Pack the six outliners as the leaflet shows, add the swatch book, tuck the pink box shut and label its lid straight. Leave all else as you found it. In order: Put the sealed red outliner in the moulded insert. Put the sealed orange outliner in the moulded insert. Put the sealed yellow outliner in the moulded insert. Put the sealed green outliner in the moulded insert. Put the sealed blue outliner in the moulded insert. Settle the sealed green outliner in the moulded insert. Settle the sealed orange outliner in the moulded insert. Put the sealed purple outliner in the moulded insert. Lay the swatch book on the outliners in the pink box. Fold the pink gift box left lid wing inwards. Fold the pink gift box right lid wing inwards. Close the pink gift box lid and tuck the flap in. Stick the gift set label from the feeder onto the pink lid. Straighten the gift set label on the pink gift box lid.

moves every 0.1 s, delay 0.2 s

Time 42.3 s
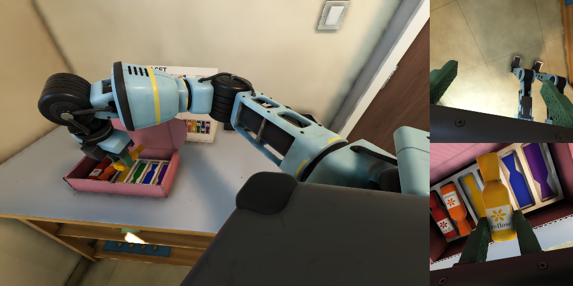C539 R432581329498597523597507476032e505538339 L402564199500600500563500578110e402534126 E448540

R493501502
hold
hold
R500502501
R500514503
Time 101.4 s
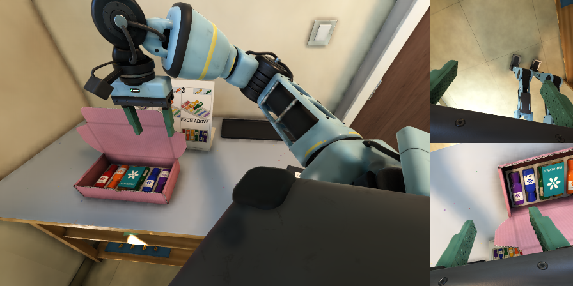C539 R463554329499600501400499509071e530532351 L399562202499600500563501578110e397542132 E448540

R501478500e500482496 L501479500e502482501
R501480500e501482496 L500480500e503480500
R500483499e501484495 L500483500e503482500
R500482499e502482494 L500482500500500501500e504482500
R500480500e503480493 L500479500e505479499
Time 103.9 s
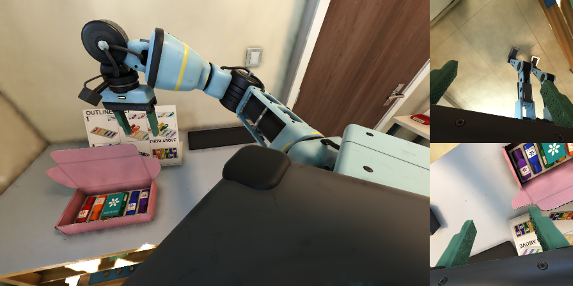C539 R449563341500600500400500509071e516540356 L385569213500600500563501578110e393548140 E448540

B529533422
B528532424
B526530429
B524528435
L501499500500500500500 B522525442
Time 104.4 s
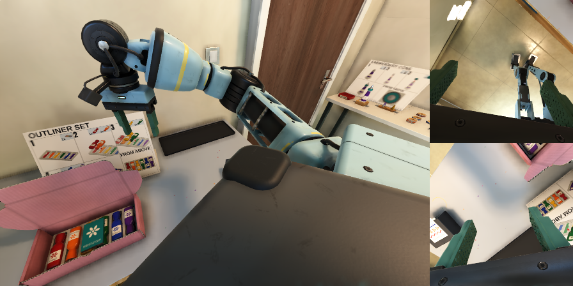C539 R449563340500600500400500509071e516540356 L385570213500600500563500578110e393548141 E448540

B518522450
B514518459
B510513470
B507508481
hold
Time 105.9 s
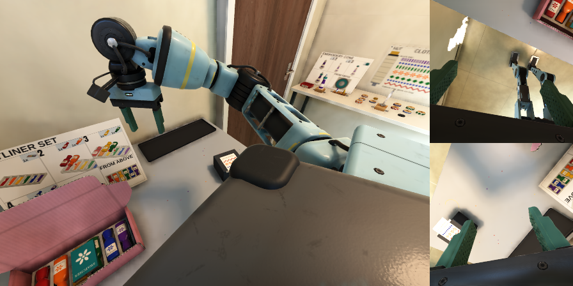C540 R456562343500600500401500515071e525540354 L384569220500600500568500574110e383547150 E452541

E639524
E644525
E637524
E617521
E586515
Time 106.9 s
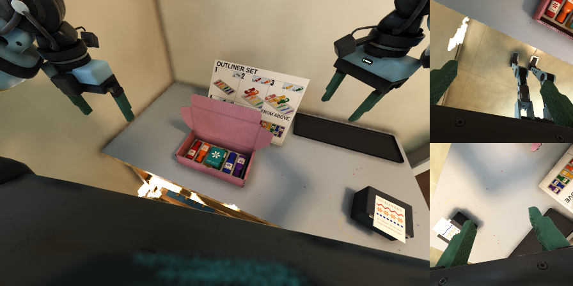C551 R576559327500600500464500593071e620536272 L433566327500600500598500478110e373544294 E512551

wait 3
L501500500
L502501500500500499500
L504502500499499497500
L507503500498498496500
L510504500498498495500
L512505500498498494500
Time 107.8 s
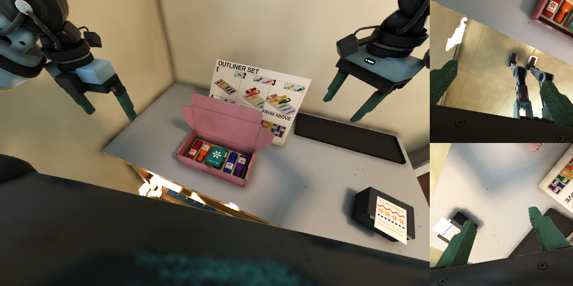C551 R577559326500600500465500594071e620536272 L435566328501600499598498478110e373544294 E512551

L514505500498497493500e499500499
L516505500497496492500e499499499
L517505501496496490500e499501499
L520506501495495489500e499502499
L522505501495493488500e499503499
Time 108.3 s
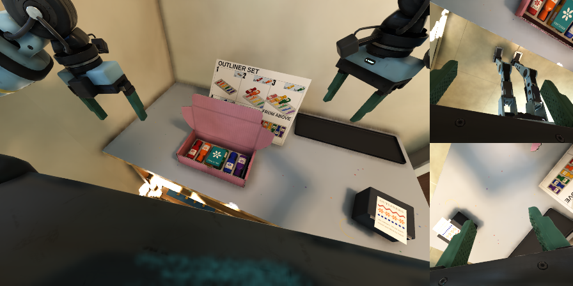C551 R577559326500600500465500594071e620536272 L442568328513599495598486484110e373545294 E512551

L524503501495493487500e499503499
L525504501493492486500e499504499
L526502502492490485500e500504499
L527501503492489485500e500504499
L527499505491488484500e499504499
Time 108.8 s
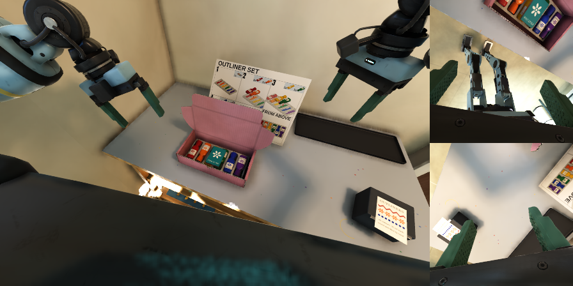C551 R577559326500600500465500594071e620536272 L454571328537592488593463499110e373546294 E512551

L527498507490487483500e499504499
L527497510489485483500e499504498
L526494513488484482500e499504498
L524494516487483482500e499505498
L522494519486481482500e499506499
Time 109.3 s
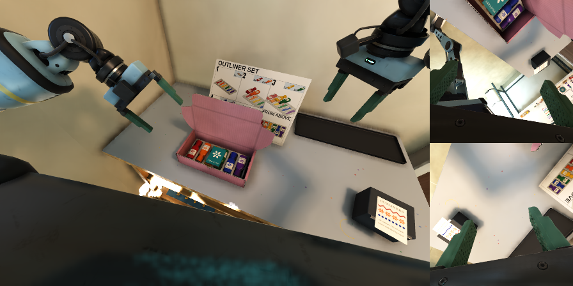C551 R577559326500600500465500594071e620536272 L469570331565574485575440528110e373548294 E512551

L521489523485480481500e499505499
L518486527483479479500e501506500
L516480532481479477500e502505501
L513475535479480475500e504504503
L510471537480481476500e505504505
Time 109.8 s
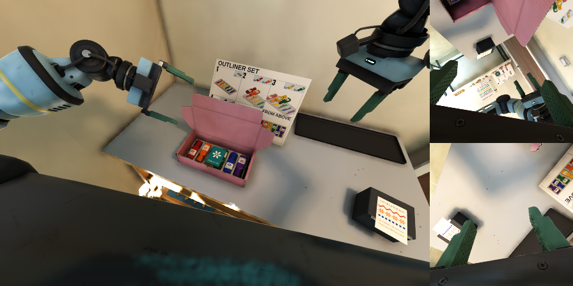C551 R577559326500600500465500594071e620536271 L481565342590544497535434567110e373551294 E512551

L506468537481483477500e506503506
L503471536482485478500e507503507
L498473538482485479500e507502507
L495477541480484480500e507502508
L492482543479484481500e508503508
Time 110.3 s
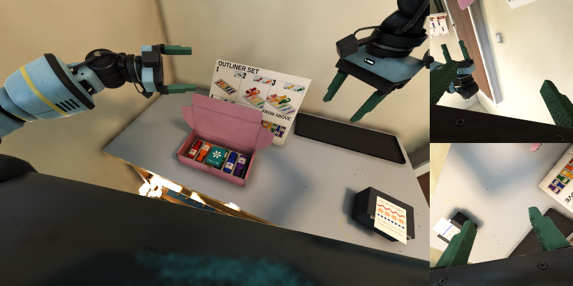C551 R577559327500600500465500594071e620536272 L485550362598505520483461591110e376553297 E512551

L489489543479484483500e508503507
L487495543478484484500e508502507
L485503542476485484500e509503508
L485509540475485486500e509503507
L485514537474486487500
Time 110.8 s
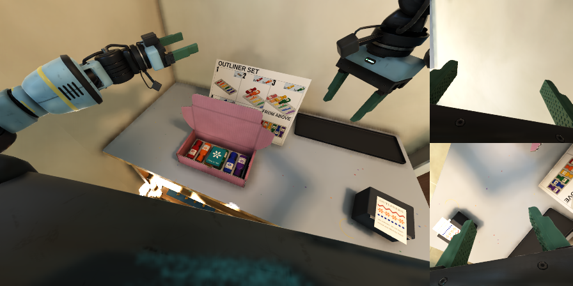C551 R577559327500600500465500594071e620536272 L481542385586488550451509586110e381554301 E512551

L487520533474487488500e509502507
L488526529473487489500
L489530525471488490500
L490532519471489491500e509500507
L491535514470490492500e509503506
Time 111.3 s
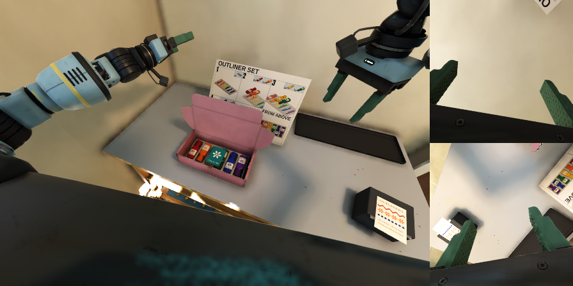C551 R577559326500600500465500594071e620536272 L473551404568500574440557555110e386555305 E512551

L490539509468490492500e508502506
L486538504467490493500e507499505
L483535499468489495500e505498504
L481530493470490497500e503497503
L481528488471491499500e502498502
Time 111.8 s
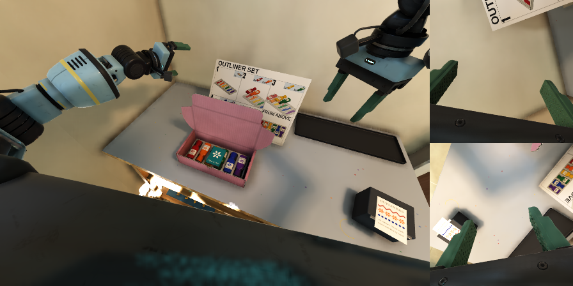C551 R577559326500600500465500594071e620536272 L467571411555536575445583501110e390555308 E512551

L482521485473492499500e502497502
L484519482474492499500e502497502
L486516479475493499500e502497502
L487513477476494499500e501497501
L489510476477496499500e501498501
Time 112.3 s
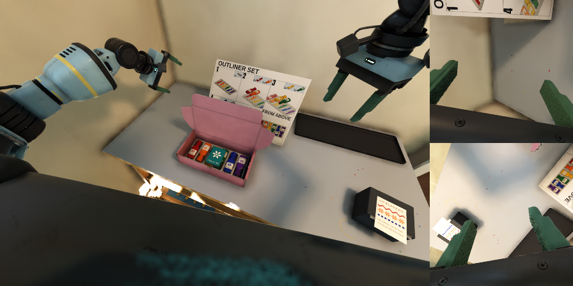C551 R577559326500600500465500594071e620536272 L457585405545570556452571449110e391554309 E512551

L490507475478497499500e501498501
L492504475480497500500e501498501
L492501475481498500500e501498500
L493501475482499500500
L494499477484499499500
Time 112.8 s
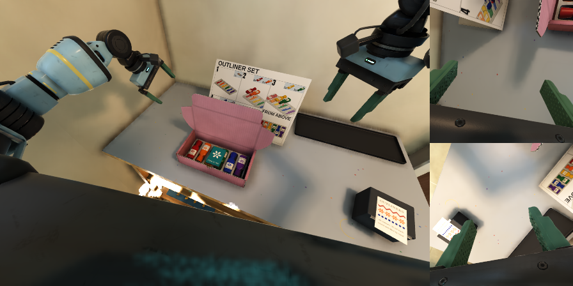C551 R577559326500600500465500594071e620536271 L451589391542587526459544420110e391552309 E512551

L494498479485499499500
L494496480486500500500
L495495482488501500500
L496495484489501500500
L496496485491501500500
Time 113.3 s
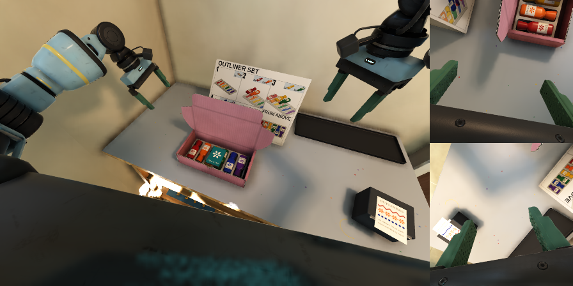C551 R577559326500600500465500594071e620536272 L448588379543590500461519410110e391551310 E512551

L497496487492501500500
L497496489493500500500
L498496492495500500500
L498498494496501500500
L498499496497501500500
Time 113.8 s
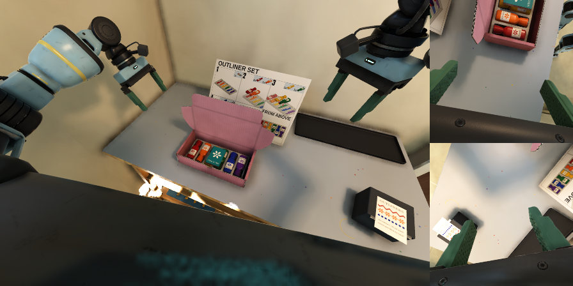C551 R577559326500600500465500594071e620536272 L446586371543589485460504408110e391550310 E512551

hold
hold
R493510505501506503491e501498498 L505502504500500499482
R485522510502513506475e502497497 L511506509499500499460
R479533515502520509500e502499498 L516510514499500498460
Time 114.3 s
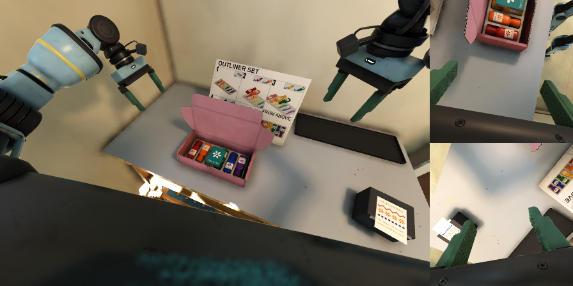C551 R577559326500600500465500594071e620536272 L445585369543588481459500409110e391550310 E512551

R475539518502525512479e501510500 L520512517499500498460
R472541519502528514500e500521502 L521513519499500498460
R471542519501529516496 L522512519499500498465
R472541518500527515500 L519512517499499498500
R475535517500523513500 L516508514500499498500
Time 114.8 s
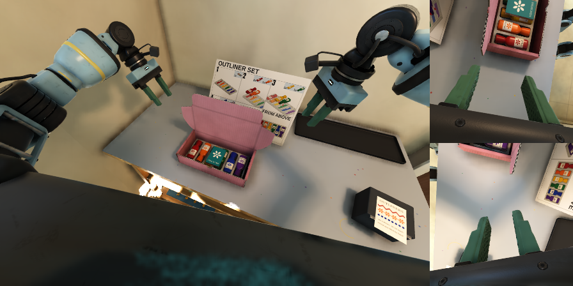C551 R565576335483598507503494600030e620540272 L454590377546586479459500409049e403552316 E512551

R480527513499516510500 L511506510
R487518508499510507500 L507505506500500499500
R494508505500505504500 L503502503
R498503502
hold
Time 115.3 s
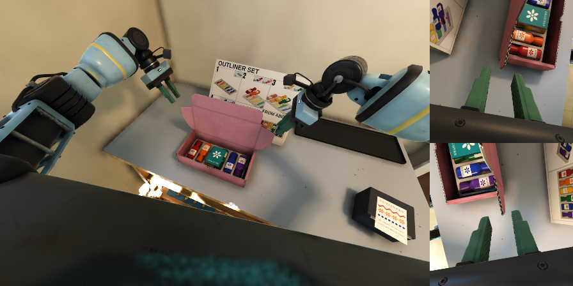C551 R554593342467593514539500592028e618551273 L461594384549585478460500409028e415552321 E512551

hold
R499503500 L501503499
R499506500 L503507499
R498508501 L505510499
R497509502 L506511498
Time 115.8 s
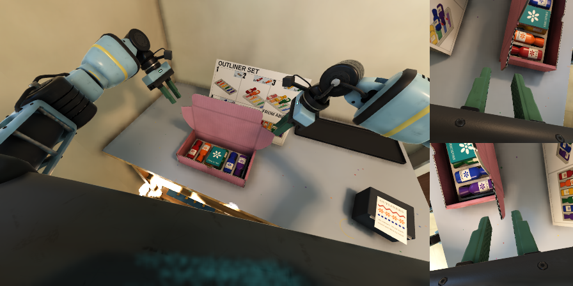C551 R553594343465593515540500591028e617552274 L462596383549585478459500409028e416552321 E512551

R496511502 L507513497
R496511501 L507514496
R496511501 L507514497
R496511502 L507514497
R497511502 L508513497
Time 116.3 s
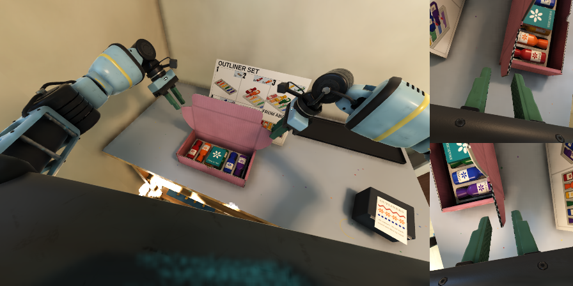C551 R552600344465593515540500592028e616555274 L465602382549585478460500409028e416556320 E512551

R497508501 L506510498
R498504500 L503505498
L501501499
R500500500 L500500500
R500500500500500500472 L500500500500500500472
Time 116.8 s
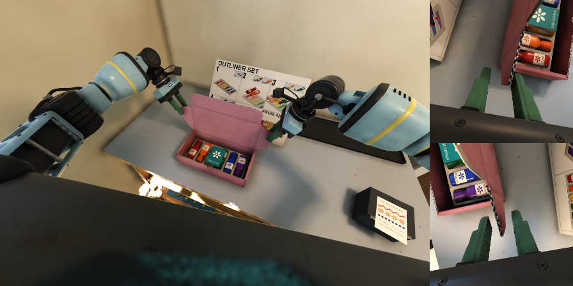C551 R550604345465593515540500591028e615557275 L468607381549585478459500409028e416560320 E512551

hold
R500500500 L500500500
hold
hold
hold
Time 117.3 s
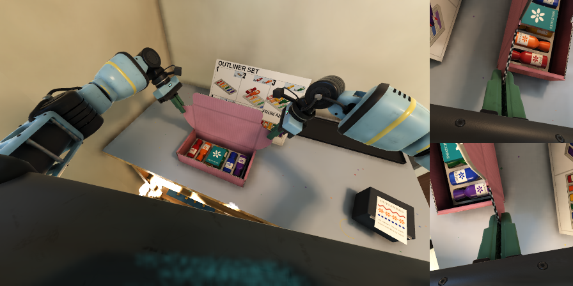C551 R550604345465593515540500591003e615557275 L468607381549585478459500409003e416560320 E512551

R499500498500507500500 L499500498501493500500
R498500496501513500500 L498500496501487500500
R496500494501518499500 L497500493501483500500
R495500493501521500500 L498500492501479499500
R494500493501523500500 L498500491501476499500
R492500492502525500500 L498500490501475499500
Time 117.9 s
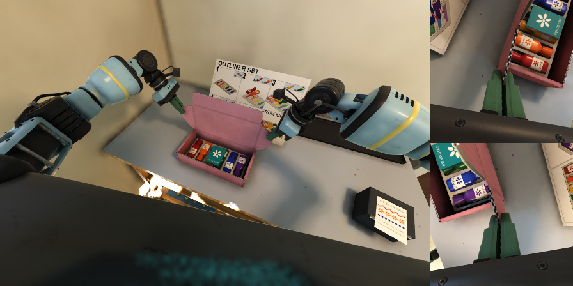C551 R549604343469593522555499583002e617557274 L468607379552585487475501403002e407562316 E512551

R491500492502527500500e498498502 L499500488501473498500e467499480
R490500492503529500500 L500500487501471498500
R489500492504530500500 L502501487502470497500
R488502492504530501500 L503502487502470497500
R487502494505531501500 L504503486502470496500e487510484
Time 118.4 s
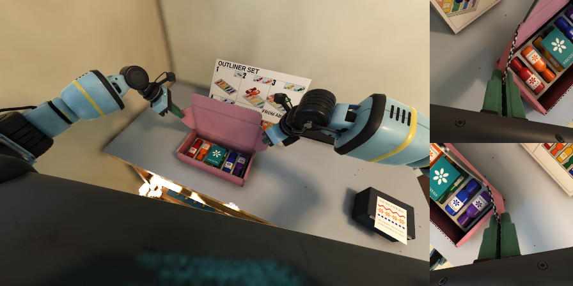C551 R545604339484591538588496548002e616557274 L467608373553583516523504403002e388563305 E512551

R486502495506531501500 L505504486503469495500e494522485
R485503495507532502500 L506504487504468493500e500526488
R485504496508532502500 L507505488504468492500
R485503497509531503500e467508517 L508505489504469491500
R486504497511529503500e468496518 L508506490505470490500
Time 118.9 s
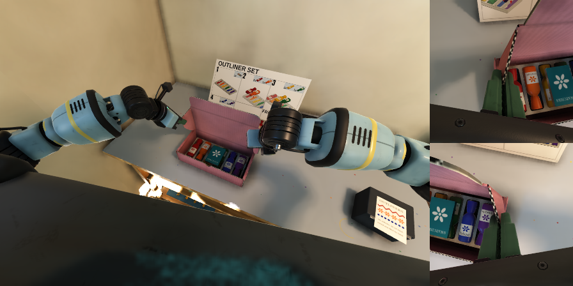C551 R539606336509586549599495491002e605562281 L470609366541577550574505432002e382571297 E512551

R487506495514522501500e473488516 L505508490509477490500
R489509492516513498500e476486513 L501510490513487490500
R492511489517504495500e479486511 L497512491515496492500
R494512488516498493500e480486510 L495513492516501494500
R497512489514494492500e480486509 L494512494516505497500
